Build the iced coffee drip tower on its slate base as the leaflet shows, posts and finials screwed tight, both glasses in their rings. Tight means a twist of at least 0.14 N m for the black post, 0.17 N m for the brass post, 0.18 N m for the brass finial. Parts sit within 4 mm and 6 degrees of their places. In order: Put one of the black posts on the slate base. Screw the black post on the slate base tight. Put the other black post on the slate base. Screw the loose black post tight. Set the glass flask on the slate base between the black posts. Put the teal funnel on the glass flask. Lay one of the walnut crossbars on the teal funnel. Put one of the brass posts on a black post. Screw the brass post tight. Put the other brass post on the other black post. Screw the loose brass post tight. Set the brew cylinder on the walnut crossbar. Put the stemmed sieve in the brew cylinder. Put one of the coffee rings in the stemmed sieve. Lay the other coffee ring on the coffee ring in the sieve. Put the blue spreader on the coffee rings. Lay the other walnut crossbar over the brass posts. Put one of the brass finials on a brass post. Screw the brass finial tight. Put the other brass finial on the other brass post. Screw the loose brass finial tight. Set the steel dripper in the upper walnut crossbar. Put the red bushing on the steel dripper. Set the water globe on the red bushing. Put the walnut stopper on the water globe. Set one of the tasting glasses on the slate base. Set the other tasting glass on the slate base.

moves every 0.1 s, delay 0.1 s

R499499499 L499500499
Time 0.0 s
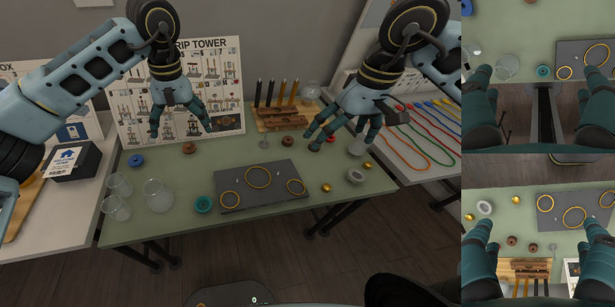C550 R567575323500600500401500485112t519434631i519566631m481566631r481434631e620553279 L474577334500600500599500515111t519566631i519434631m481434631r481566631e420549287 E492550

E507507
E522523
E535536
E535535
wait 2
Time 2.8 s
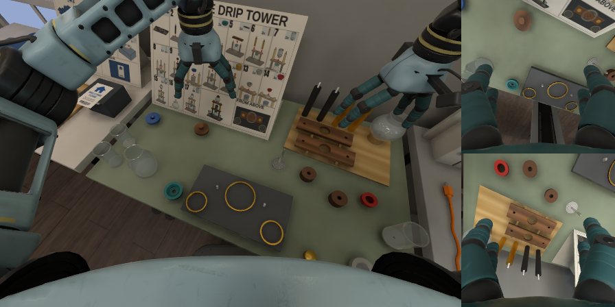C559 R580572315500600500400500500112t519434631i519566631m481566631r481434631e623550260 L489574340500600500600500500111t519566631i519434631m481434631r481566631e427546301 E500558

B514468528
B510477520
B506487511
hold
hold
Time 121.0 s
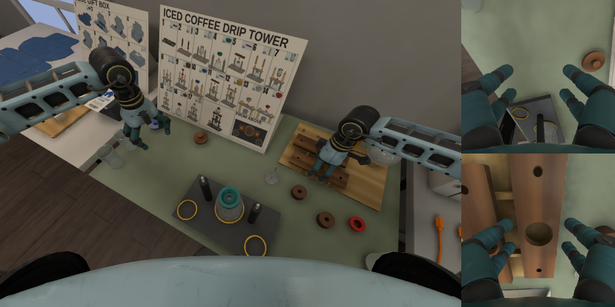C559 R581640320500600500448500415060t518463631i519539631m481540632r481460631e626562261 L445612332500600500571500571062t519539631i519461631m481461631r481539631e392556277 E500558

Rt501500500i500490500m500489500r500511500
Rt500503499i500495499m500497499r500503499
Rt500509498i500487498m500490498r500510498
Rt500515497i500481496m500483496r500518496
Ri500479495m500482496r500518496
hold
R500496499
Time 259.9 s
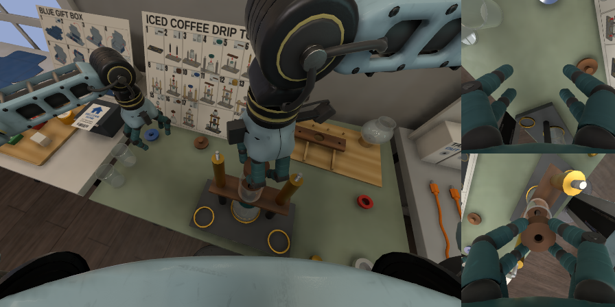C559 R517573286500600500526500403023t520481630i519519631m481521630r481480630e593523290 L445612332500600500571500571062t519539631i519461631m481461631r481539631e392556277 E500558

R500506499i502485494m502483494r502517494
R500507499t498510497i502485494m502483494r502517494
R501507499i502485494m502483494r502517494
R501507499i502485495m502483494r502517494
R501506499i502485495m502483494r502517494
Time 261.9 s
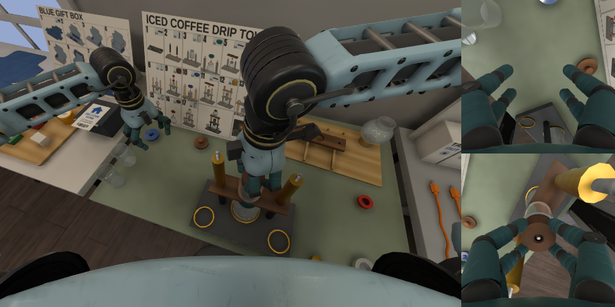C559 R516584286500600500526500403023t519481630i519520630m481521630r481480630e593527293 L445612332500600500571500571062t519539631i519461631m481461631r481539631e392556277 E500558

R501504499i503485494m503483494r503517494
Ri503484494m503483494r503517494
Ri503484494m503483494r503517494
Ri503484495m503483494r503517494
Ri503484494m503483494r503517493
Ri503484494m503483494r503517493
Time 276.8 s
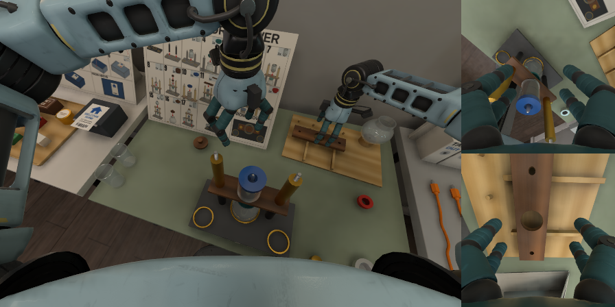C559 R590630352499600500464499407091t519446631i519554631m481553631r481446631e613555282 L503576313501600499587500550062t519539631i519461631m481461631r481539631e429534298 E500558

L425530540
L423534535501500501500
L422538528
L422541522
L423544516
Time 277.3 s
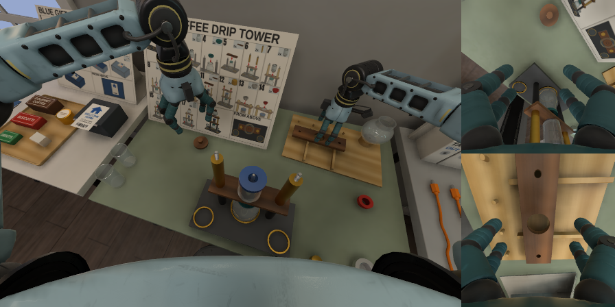C559 R590630353500600500463500407091t519446631i519554631m481553631r481446631e613555282 L473589328501600499587500550062t519539631i519461631m481461631r481539631e407543290 E500558

L426547512e459517467
Re498498502 L435546508e466516469
L445543505
L461536502
L473529501
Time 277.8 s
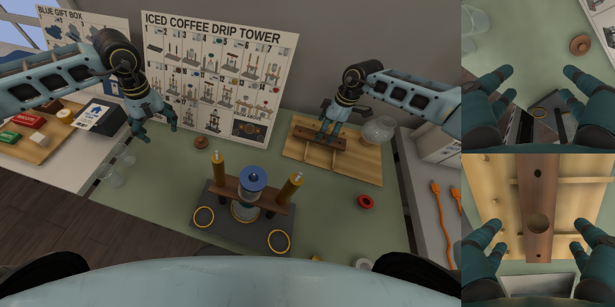C559 R590630353500600500463500407091t519446631i519554631m481553631r481446631e613554282 L449607332501600499586500550062t519539631i519461631m481461631r481539631e394549279 E500558

L486518501
L494509500
hold
hold
hold
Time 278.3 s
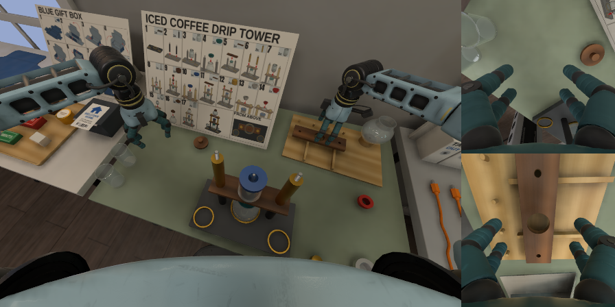C559 R590630353500600500463500407091t519446631i519554631m481553631r481446631e613554282 L445612332500600500586500550062t519539631i519461631m481461631r481539631e392551277 E500558

hold
hold
hold
L501499499
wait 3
R500514499t500507500i500494500m500495499r500507500
R500528499t500513500i500488500m500489499r500513500
R500534499t500513500i500488500m500489500
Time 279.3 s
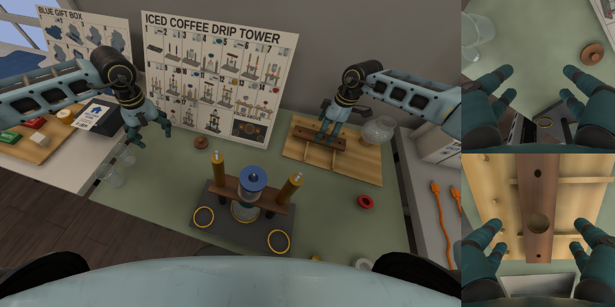C559 R590632354500600500463500407086t519450631i519551631m481551631r481449631e612556283 L445612332500600500587500550062t519539631i519461631m481461631r481539631e392551277 E500558

R500528499t500512500i500488500m500488500r500512500
R500516499t500512500i500488500m500487500r500512500
Rt500512500i500488500m500488500r500512500
Rt500505500i500488500m500488500r500511500
Ri500496500m500497500r500503500
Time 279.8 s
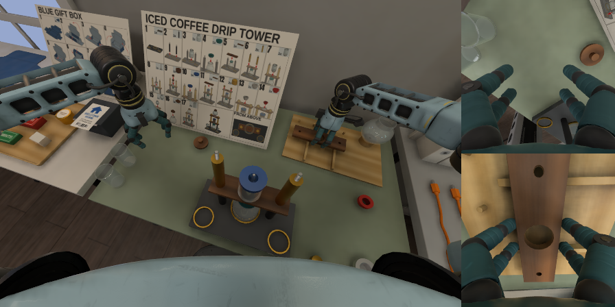C559 R590641353500600500463500407053t519467631i519536631m481535631r481466631e610559284 L445612332500600500587500550062t519539631i519461631m481461631r481539631e392551277 E500558

Rt500507498i500489498m500489498r500509498
Rt500513497i500482496m500482496r500518496
Rt500514497i500480496m500480496r500519496
Rt500513498
R500495499
R500488499
R497481497
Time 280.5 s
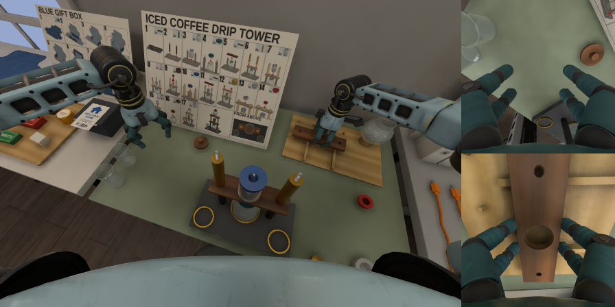C559 R590640353500600500463500407051t519468631i519534631m481534631r481467631e611559284 L445612332500600500587500550062t519539631i519461631m481461631r481539631e392551277 E500558

R491476494
R492478494
R500482499
R506489503
R507494504
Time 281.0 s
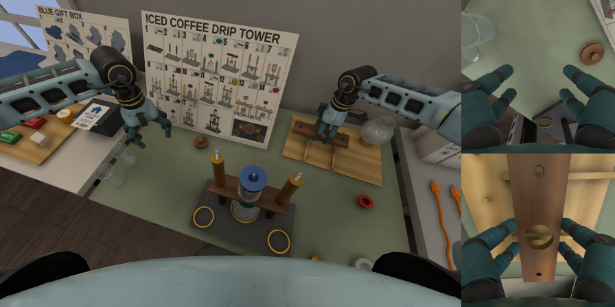C559 R589632353500600500463500407051t519468631i519534631m481534631r481467631e613556282 L445612332500600500586500550062t519539631i519461631m481461631r481539631e392551277 E500558

hold
hold
R500499499
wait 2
R500496499e498494502 L500496499e501497500
R500490499 L500491499e500490501
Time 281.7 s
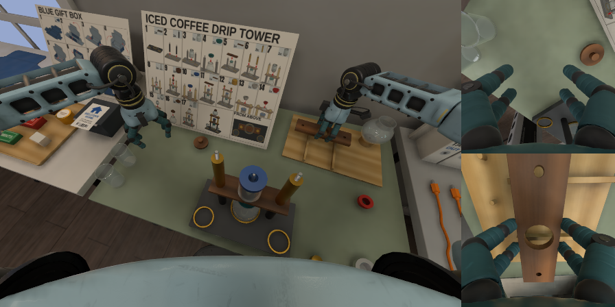C559 R590632354500600500463500407051t519468631i519534631m481534631r481467631e612555283 L445612332500600500587500550062t519539631i519461631m481461631r481539631e392551277 E500558

R500482499e499482501 L499483499e501484500
R500475498e500479500 L499475499e500479500
R500471498e500476500 L499472499e500477500
R500472498e499476501 L500472499e501476501
R500471499e498473502 L500472499e500473502
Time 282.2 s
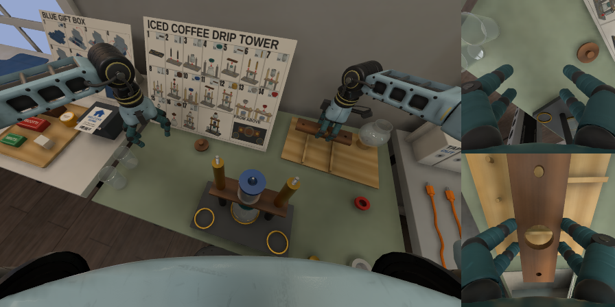C559 R590630353500600500463500407051t519468631i519534631m481534631r481467631e613554282 L445610332500600500586500550062t519539631i519461631m481461631r481539631e392550277 E500558

R500472499e498473502 L500472499e501472501
R499471499e498472502 L500472499e501472501
R499471499e498473502 L500472499e500472501
R499471499e498473502 L500471499e500472501
R500471499e498472502 L500471499e500472501
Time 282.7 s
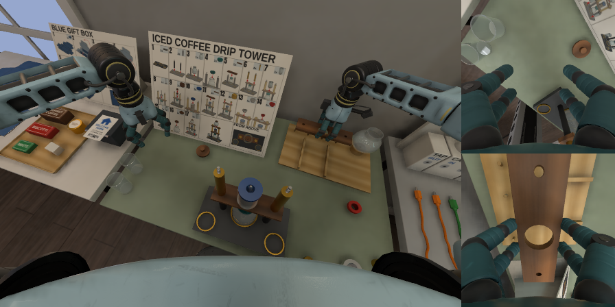C559 R590630353500600500463500407051t519468631i519534631m481534631r481467631e612553282 L445610332500600500586500550062t519539631i519461631m481461631r481539631e392549277 E500558

R500471499e498472502 L500472499e500472501
R500471499e498471502 L500471499e500471501
R500471499e498472502 L500471499e500471501
R500471499e498472502 L500472499e500472501
R500471499e499474500 L500472498e500473501
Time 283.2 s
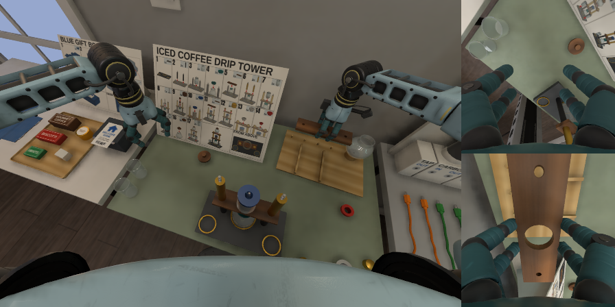C559 R590630353500600500463500407051t519468631i519534631m481534631r481467631e612553282 L445610332500600500586500550062t519539631i519461631m481461631r481539631e392549277 E500558

R500472498e499474501 L500474498e501474501
R499476498e498476501 L499477498e501475501
R499483498e497479502 L499483499e500479502
Re497487503
R500496499
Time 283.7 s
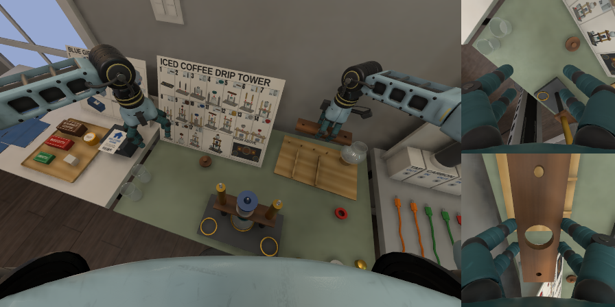C559 R590632353500600500463500407051t519468631i519534631m481534631r481467631e612555283 L445612332500600500586500550062t519539631i519461631m481461631r481539631e392551277 E500558

hold
hold
hold
hold
R491495490
R481491482
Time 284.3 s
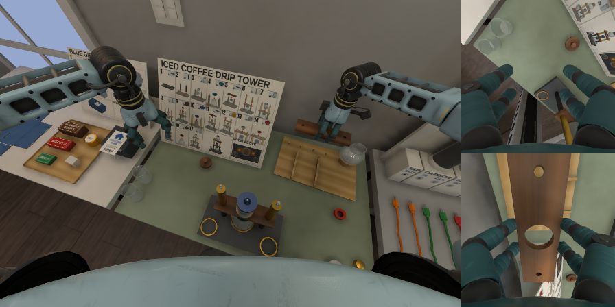C559 R590632353500600500463500407051t519468631i519534631m481534631r481467631e612554282 L445612332500600500587500550062t519539631i519461631m481461631r481539631e392551277 E500558

R466485468
R455480458 L500499498
R446475449
R440472444
R437470442
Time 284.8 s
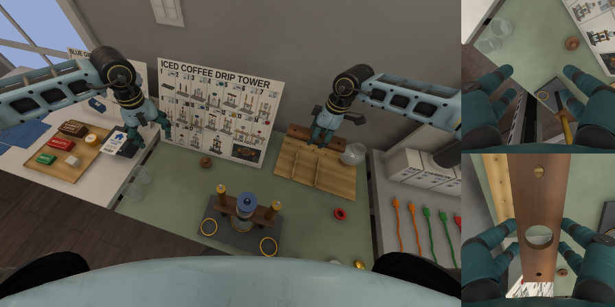C559 R575625340500600501463501407051t519468631i519534631m481534631r481467631e617551277 L445612332500600499586500550062t519539631i519461631m481461631r481539631e392551277 E500558

R436469441
R436468442499499500500
R436468442499498500500
R435469442
R435469442499497501500e472484527
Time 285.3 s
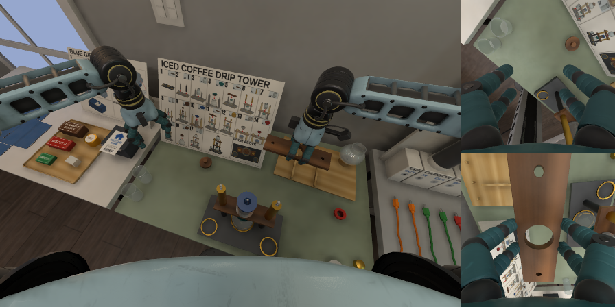C559 R550613317501600502464502407051t519468631i519534631m481534631r481467631e615547280 L445612332500600499587500550062t519539631i519461631m481461631r481539631e392551277 E500558

R435472441498497501500
R437475442498496501500
R443483445498496500500
R450490451499496500500
R462499460499497501500
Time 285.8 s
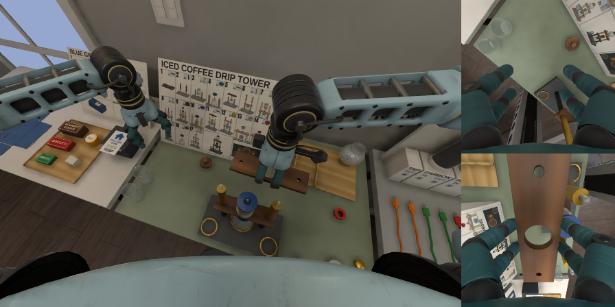C559 R525603295501600501468501405051t519468631i519534631m481534631r481467631e599541293 L445612332500600500587500550062t519539631i519461631m481461631r481539631e393551277 E500558

R473504471499497501500
R484505482
R493503490
hold
hold
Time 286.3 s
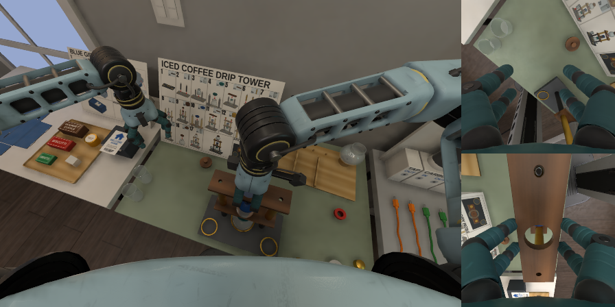C559 R516604286501600500471500404051t519468631i519534631m481534631r481467631e591541297 L445612332500600500587500550062t519539631i519461631m481461631r481539631e393551277 E500558

hold
hold
R501500499
R502503500499500501500
R502505500
R503506500499499501500
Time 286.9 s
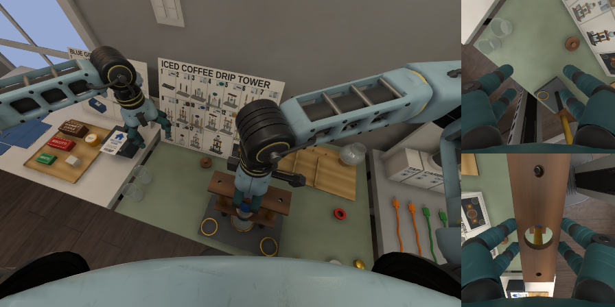C559 R516605286500600500471500404051t519468631i519534631m481534631r481467631e591542297 L445612332500600500586500550062t519539631i519461631m481461631r481539631e393551277 E500558

R502506500
R501505499
R501505499
R500505499
R501506499
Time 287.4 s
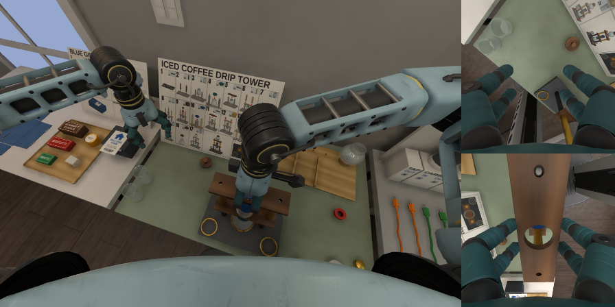C559 R517608286499600499472499404051t519468631i519534631m481534631r481467631e592544297 L445612332500600500587500550062t519539631i519461631m481461631r481539631e393551277 E500558

R501506499
R501507498
R501507499
R501507499
R501507499
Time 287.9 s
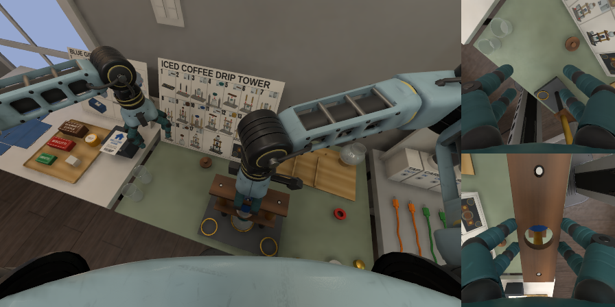C559 R517611286499600499472499404051t519468631i519534631m481534631r481467631e592545297 L445612332500600500587500550062t519539631i519461631m481461631r481539631e393551277 E500558

R500507498
R500506498
R500505499
hold
R501501499
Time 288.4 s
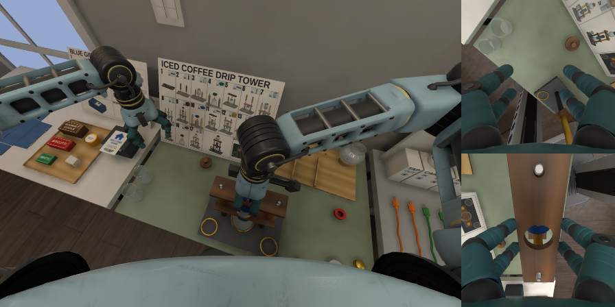C559 R517613286499600499472499404051t519468631i519534631m481534631r481467631e592546297 L445612332500600500587500550062t519539631i519461631m481461631r481539631e393551277 E500558

R501499499
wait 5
R501500499t500507499i500488498m500488498r500511498
Rt500501500i500498500m500498500r500502500
Rt500498500i500502500m500502500r500498500
Rt500496500i500504500m500504500r500496500
Rt500492500i500507500m500507500r500493500
Ri500507500m500507500r500493500
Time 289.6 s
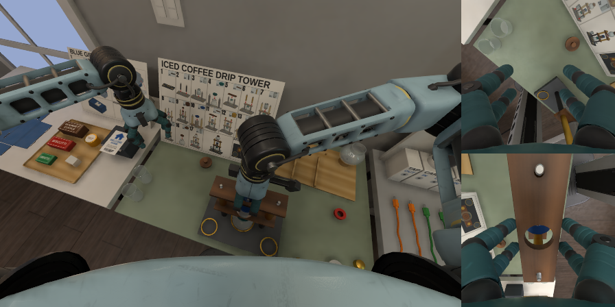C559 R517613286499600499472499404057t519465631i519537631m481537631r481465631e592546297 L445612332500600500586500550062t519539631i519461631m481461631r481539631e393551277 E500558

Ri500503500m500503500r500495500
hold
hold
hold
R501491499
R502482499
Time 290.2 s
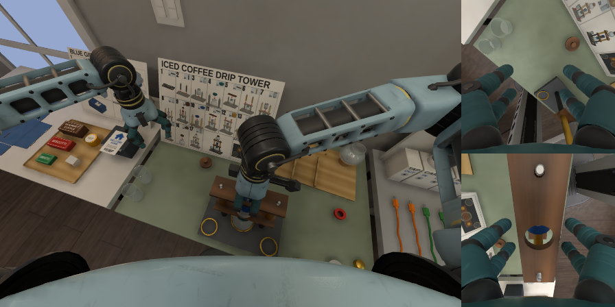C559 R517612286499600499472499404067t519459631i519542631m481542631r481459631e592546297 L445612332500600500587500550062t519539631i519461631m481461631r481539631e393551277 E500558

R507474503
R516472507
R535476517
R553483526
R570496529
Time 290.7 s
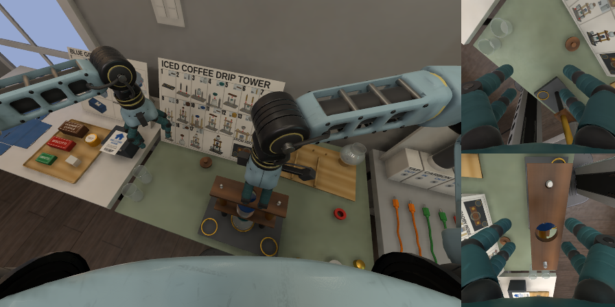C559 R525603291499600499472499404067t519459631i519542631m481541631r481459631e603543291 L445612332500600500586500550062t519539631i519461631m481461631r481539631e393551277 E500558

R579508527
R581525518
R578541508
R570557495
R563567486501500498500
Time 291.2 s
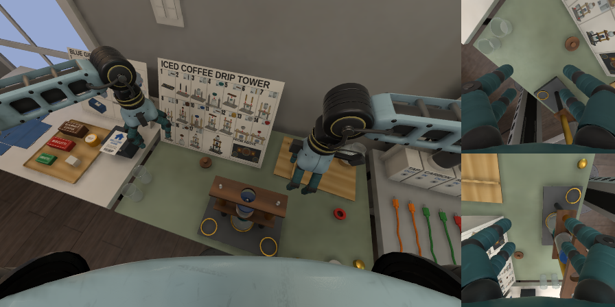C559 R555613298498600499472498404067t519459631i519542631m481541631r481459631e625550266 L445612332500600500587500550062t519539631i519461631m481461631r481539631e392551277 E500558

R555574479
R549576475
R542572475
R536565477501500499500
R527552482
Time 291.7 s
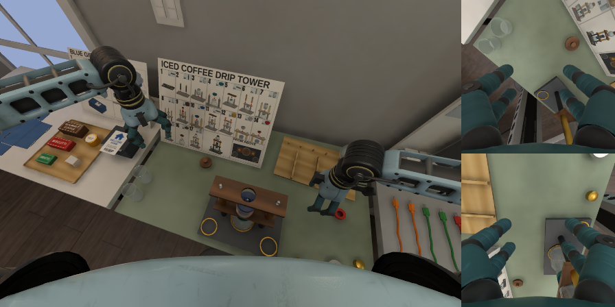C559 R574642291499600499471499404067t519459631i519542631m481541631r481459631e631556249 L445612333500600500587500550062t519539631i519461631m481461631r481539631e392551277 E500558

R519539487
R511523491
R505511495
hold
hold
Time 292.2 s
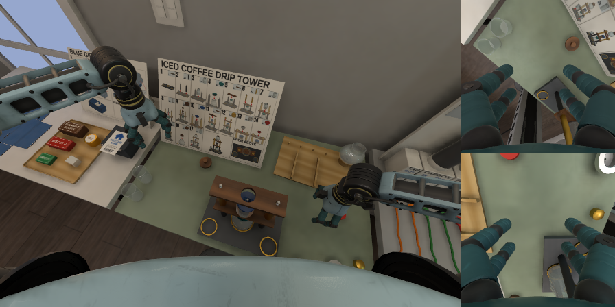C559 R579652287499600500471500404067t519459631i519542631m481541631r481459631e631557247 L445612333500600500587500550062t519539631i519461631m481461631r481539631e392551277 E500558

hold
B499500500
B491503500
B476507500
B461512500
R498497493 B452515500
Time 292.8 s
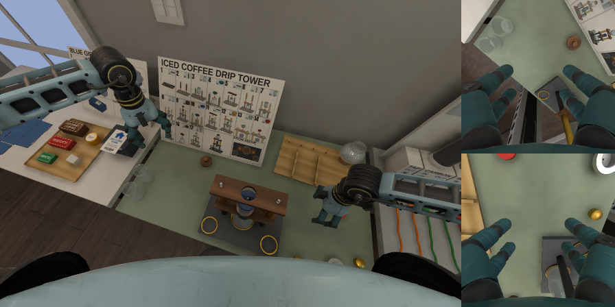C559 R579653286499600499471499404067t519459631i519542631m481541631r481459631e630557244 L445612331500600499586501550062t519539631i519461631m481461631r481539631e391551274 E500558

B451516500
B457513500
B472509500
B488504500
hold
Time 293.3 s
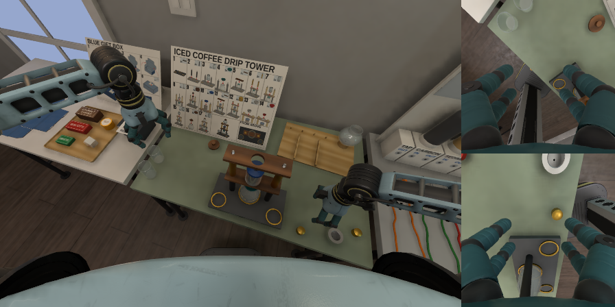C558 R580652289500600501471500404067t519459631i519542631m481541631r481459631e632558250 L446611334500600500587500550062t519539631i519461631m481461631r481539631e393551281 E500558

hold
hold
hold
hold
hold
